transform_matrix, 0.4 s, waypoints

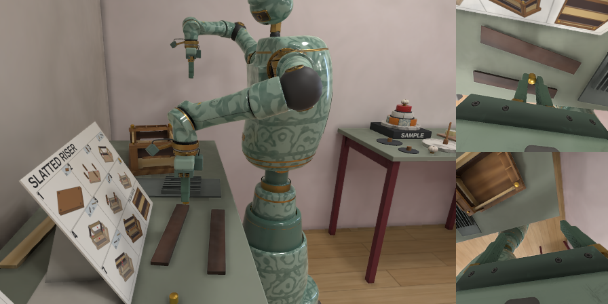R 361 -343 372, 0 -1 -100, -1 -100 1, 110. L 364 424 111, 1 1 -100, -5 -100 -1, 16. Base. Camera 336 1198 485, -10 -95 -31, -99 9 4
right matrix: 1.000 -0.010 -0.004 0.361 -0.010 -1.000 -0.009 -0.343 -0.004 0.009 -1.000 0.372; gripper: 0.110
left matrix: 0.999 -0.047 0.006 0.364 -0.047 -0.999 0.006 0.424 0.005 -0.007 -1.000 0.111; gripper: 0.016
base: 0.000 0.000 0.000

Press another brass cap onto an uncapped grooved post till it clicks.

right matrix: 1.000 -0.010 -0.004 0.361 -0.010 -1.000 -0.008 -0.343 -0.004 0.008 -1.000 0.372
left matrix: 0.999 -0.047 0.004 0.381 -0.047 -0.999 -0.001 0.272 0.004 0.001 -1.000 0.137; gripper: 0.001
